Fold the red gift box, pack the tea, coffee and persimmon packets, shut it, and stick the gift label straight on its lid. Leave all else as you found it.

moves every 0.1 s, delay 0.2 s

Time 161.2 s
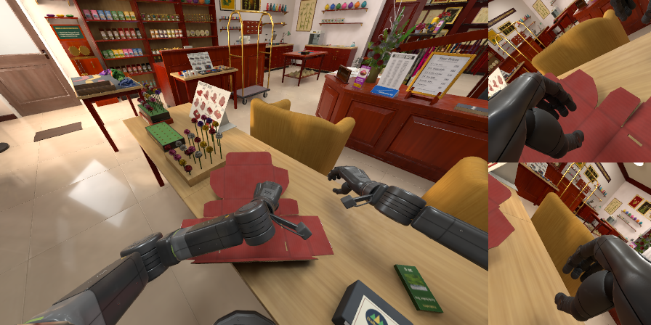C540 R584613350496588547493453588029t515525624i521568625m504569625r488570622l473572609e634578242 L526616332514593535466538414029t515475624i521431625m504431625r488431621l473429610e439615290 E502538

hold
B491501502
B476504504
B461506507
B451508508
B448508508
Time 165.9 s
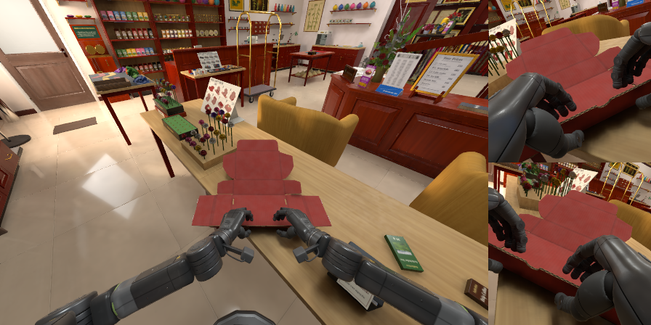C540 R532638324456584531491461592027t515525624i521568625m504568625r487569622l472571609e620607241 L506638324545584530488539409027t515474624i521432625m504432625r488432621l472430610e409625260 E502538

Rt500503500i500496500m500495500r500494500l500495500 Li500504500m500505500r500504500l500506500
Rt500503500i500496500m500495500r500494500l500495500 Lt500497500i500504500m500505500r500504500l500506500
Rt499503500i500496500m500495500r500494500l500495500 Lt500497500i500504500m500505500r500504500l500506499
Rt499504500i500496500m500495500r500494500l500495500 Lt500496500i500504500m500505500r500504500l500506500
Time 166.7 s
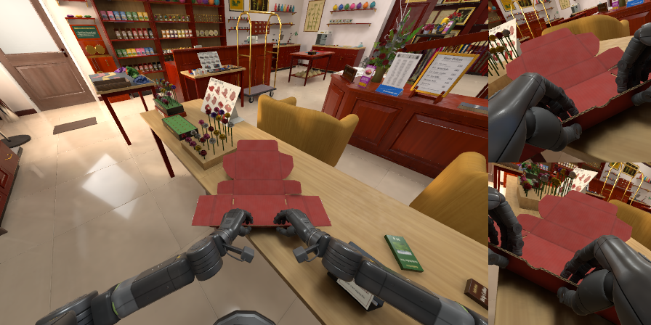C540 R532638324456584531491461592007t515534624i521557625m504555626r487553622l472557609e620607241 L506638324545584530488539409006t515465624i521442625m504445625r488442621l472445610e409625260 E502538

R501499504500501500500t500501500i500497500l501498500 L501499505500502500500t500499500i500501500r500505500l500502500
R504498510500504500500t501512496i499494497m500495497r500496500l501495500 L504498514500504500500t501487495i500505497m500504497r500505500l500503500
R506497516500507500500t503524489i499489494m501492495 L506498523500507500500t503475489i499511495m501507496
R506498518500508500500t504532484i499484492m501490495l500497500 L507499527500508500500t504468483i499516492m501509495e498486526
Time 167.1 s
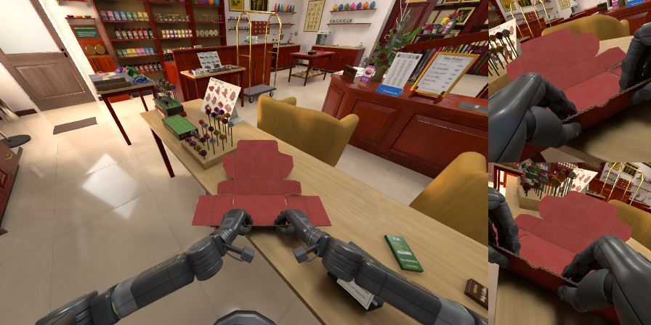C540 R532638324456584531491461592001t515536625i521553626m504552626r487551622l472553609e620607241 L506638325545584530488539409001t515463625i521447626m504448626r488448622l472448610e409625261 E502538

R506499518500508500500m501490495r501494497 L506500526500508500500t504470484r501505497
R506499518500508500500i500483492r502493496 L507500525500508500500m500510495r501506497
R506499518500508500500 L508499524500508499500t500470485i492516492
R506499518500508500500e492507509 L509498525500508499500m500508496r501503499
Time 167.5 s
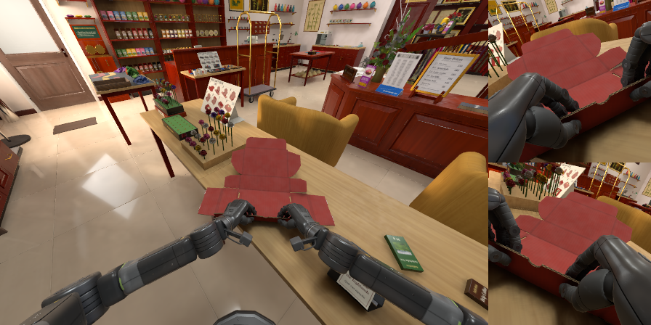C540 R535637330459584535500461592000t515539623i517552624m504550625r487549623l472549609e618610243 L509638334548584525479539410000t518460624i528448625m505449625r487451622l472450609e408620269 E502538

R506500518500508500500r501495497e491507509 L509499526500508500500r501503498
R505501518500508500500e490508509 L508501526500508500500
R504501515500507500500e490507506 L506501521500506500500
L503500511
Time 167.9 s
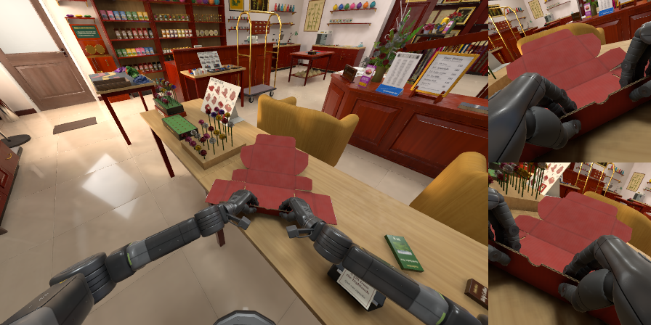C540 R538637337463584539510461592000t516539623i521552625m504550625r488548622l472549609e615612246 L512637343550584520469539413000t517460623i523447625m504449625r488451621l472450609e410615278 E502538

hold
Rt501529485r501496498
hold
hold
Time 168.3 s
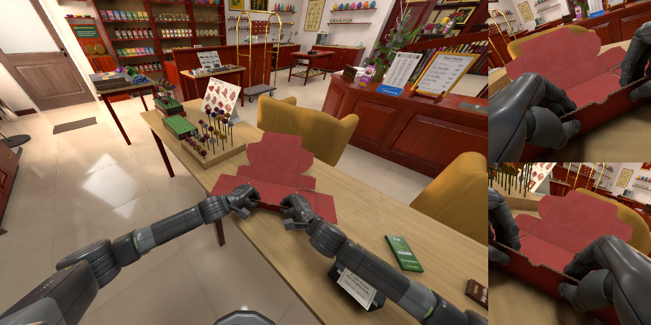C540 R539638341465584542515461591000t516539623i521552625m504550625r488548622l472549609e612614247 L514638349551584517464539415000t517460623i522447625m503449625r488451621l472450609e411611283 E502538

hold
hold
L500499499
Lt501471486i497518492m501509495
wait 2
Rt500515494i499492496m500495497r500498499 L500499499t500485494i498509496m501505498r500502499
Rt500501500i500499500m500499500r500499500 Lt501500500i500500499m501500500r500500501
Rt500499500i500501500m500501500r500501500l500501500 Lt500501500i501499500m500499500r500499500l500499500
Rt500499500i500502500m500502500r500502500l500502500 Lt500501500i501498500m500498500r500498500l500498500
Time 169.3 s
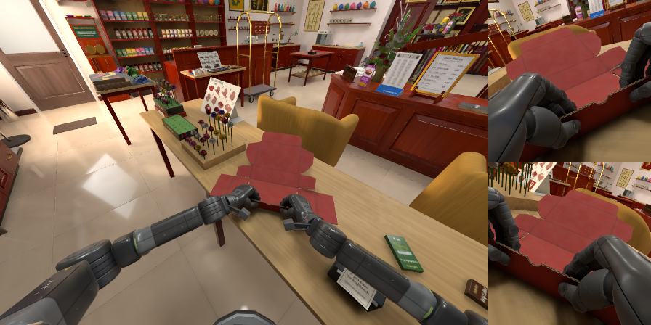C540 R539638341465584541515461591000t516539623i521552625m504550625r488548622l472549609e612614247 L514638349551584517464539415000t516460624i522447625m503449625r488451621l472450609e411611283 E502538

Rt500499499m500502499r500503500l500503500 Lt500501499i500498500m500498499r500497500l500497500
Rt500498500i500503500m500503500r500503500l500504500 Lt500502500i500497500m500497500r500497500l500496500
Rt500491500i500509500m500512500r500514501l500510500 Lt500509500i500492500m500489500r500487500l500490500
Rt499486500i500514500m501511499r500516500l500519500 Lt499514500i499487500m500485500r500483500l501485500
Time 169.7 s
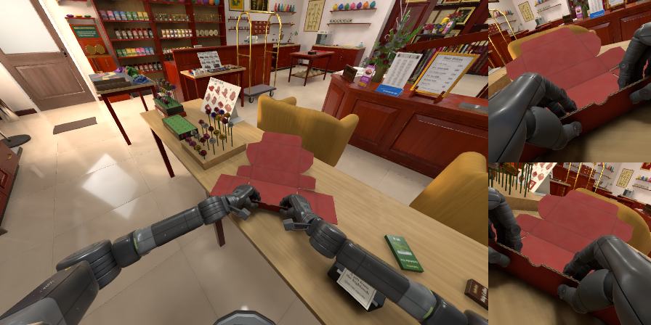C540 R539638341465584541515461591001t516537624i521554625m504552625r488550622l472551609e612614247 L514638349551584517465539415002t516463624i522445625m503447625r488449622l472448609e411611283 E502538

Rt499488500i500512500m500514500 Lm501488500l500486500
Rt499494500r500508499 Lt499506500i499493500m501492500r500492500
Rt500499501r500505499l500505500 Ll500493500
Ri500501500m500502500
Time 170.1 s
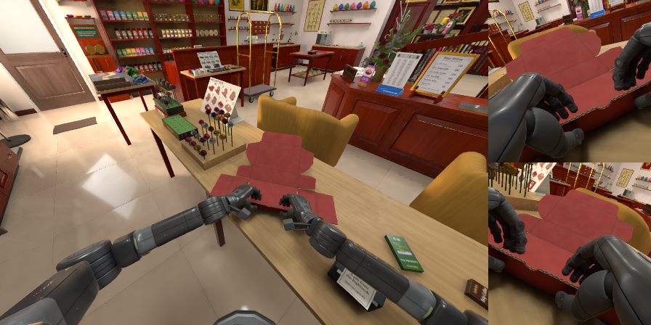C540 R539638341465584541515461591026t515525624i521567625m504564625r488566622l472568609e612614247 L514638349551584517465539415027t515475624i522433625m503433625r488433622l473434610e411611283 E502538

R499492497 L498492496r500499500
R497481491 L496480490
R496470486 L495468486
R496466484500500499500 L494465483
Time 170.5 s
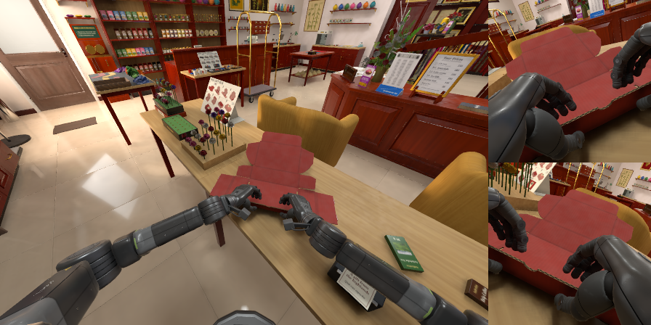C540 R539638341465584541515462591031t515523625i521569625m504570625r488570621l472572609e612614247 L514637348551584517465539415031t515476624i521430625m504430625r487430622l472427610e411611283 E502538

R507469491498498496500 L495471486
R525478502495494490500 L497484493
R540486512493492486500 Le497495503
R547490515492491484500
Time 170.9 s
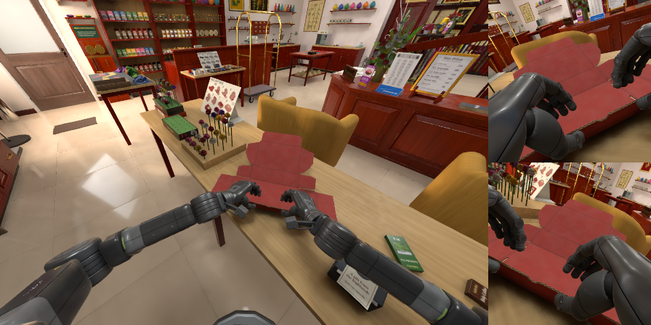C540 R539626336467585541514462591031t515524625i521570625m504570625r488570621l472573609e615611249 L512625343551584517465539415031t515476624i521430625m504430625r487429622l472427610e407608283 E502538

R547491515492490485500 L507498505500499504500
R546490515492490485500 L519494514502496510500
R547491517492489485500 L531491522503494516500
R547494520493487487500 L536491525503493519500
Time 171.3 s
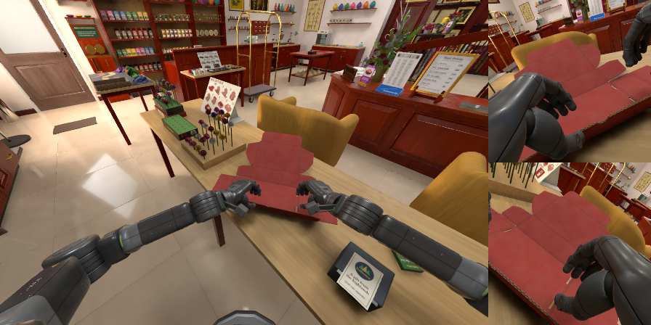C540 R556622340480594528496470595031t515524625i521570625m504570625r488570621l472573609e626594251 L513625343550585517464538415031t515476624i521430625m504430625r487429622l472427610e407607285 E502538

R546498524495484490500 L536492526503493519500
R541501526498482494500 L536494526504493518500
R537503527500481498500 L535505523505493514500e557486518
R535503527500480499500 L533523520505494509500e548497506
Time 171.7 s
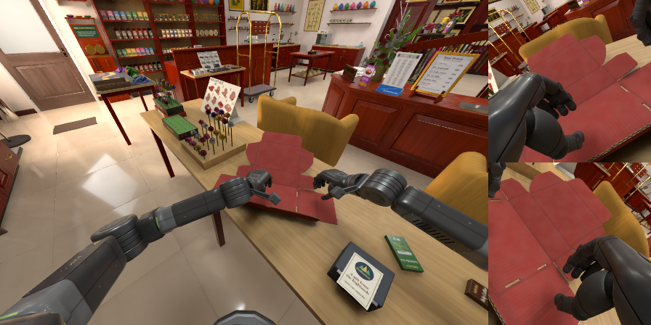C540 R575620348494598517475482595031t515524625i521570625m504570625r488570621l472573609e630582253 L525622352527593524463533413031t515476624i521430625m504430625r487429622l472427610e428603297 E502538

R535503528500480500500 L524529514504496503500e533505498
R534503529501479500500 L512519506503499500500
R526502522501483500500 L502505501
R512501510
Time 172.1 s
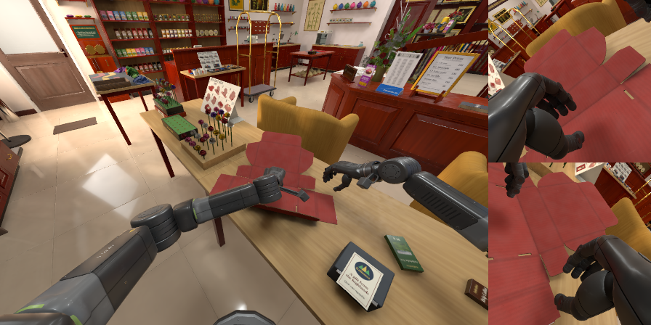C540 R590622359491599514451484586031t515524625i521570625m504570625r488570621l472573609e628581258 L537628361512595530466533412031t515476624i521430625m504430625r487429622l472427610e446600301 E502538

R503499501501497499500
L499498498500500500500
hold
R499499500
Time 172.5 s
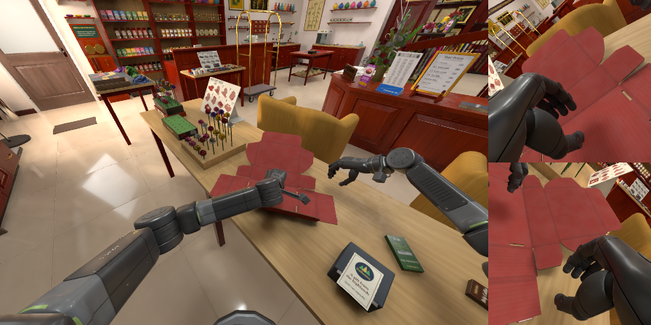C540 R597623364489599513438483577031t515524625i521570625m504570625r488570621l472573609e624583264 L538630361513594532466534413031t515476624i521430625m504430625r487429622l472427610e447601300 E502538

hold
hold
L498499499
L498499499
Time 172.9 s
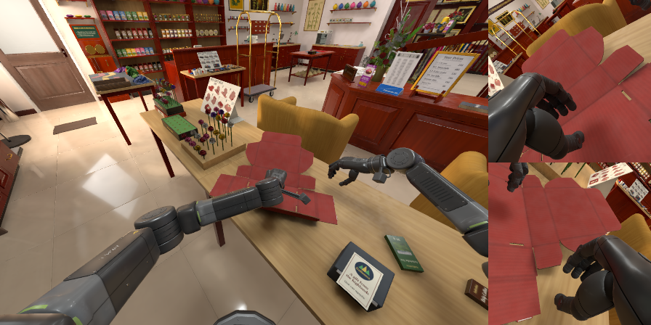C540 R597623365489598513438483577031t515524625i521570625m504570625r488570621l472573609e624583264 L538630361512594532466534412031t515476624i521430625m504430625r487429622l472427610e447601301 E502538

hold
hold
R499499498
R498499497 L498498498 B501499500
R498498495 L498498496 B503499500
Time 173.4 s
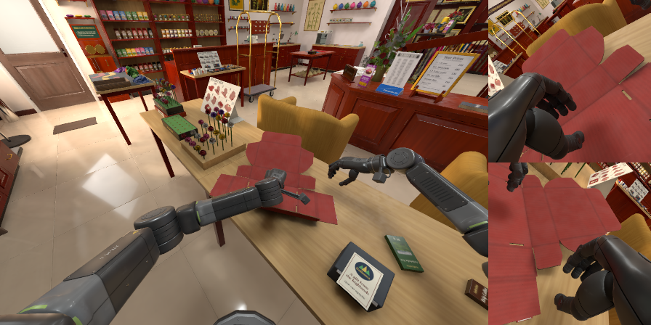C540 R597623365489599513438483577031t515524625i521570625m504570625r488570621l472573609e624583264 L538630361512594532466534412031t515476624i521430625m504430625r487429622l472427610e447601300 E502538

R497498494 L497499494 B505498501
R496499492 L497500492 B507497501
R495499491 L496500491 B508496501
R496499488 L496499489 B510496500
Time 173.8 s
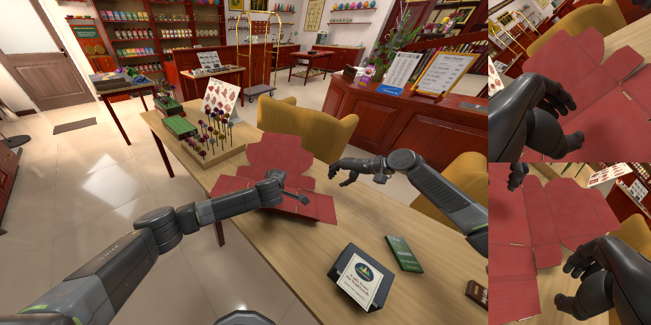C540 R597623363489598514438483577031t515524625i521570625m504570625r488570621l472573609e625583264 L537630360512594532466534412031t515476624i521430625m504430625r487429622l472427610e447601301 E502538

R496498487500501500500 L494499488 B511495501
R494498486 L494498486 B512495501
R494499485 L494499485 B513494502
R493499484 L494499484 B514494501
